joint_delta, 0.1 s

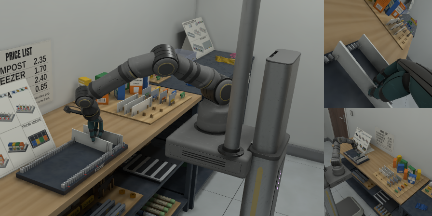R joints -58 56 -32 78 1 68 120, 468 209 68, -2 12 -99, 7 -99 -12, 0, tips 12 31 105, 18 43 105, 2 42 103. Torso joints 579. Base. Camera -358 1363 757, 40 -84 -36, -89 -45 6

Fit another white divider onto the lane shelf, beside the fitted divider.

R517514510477506517481501t502512496i499494497m501496498 B500500500
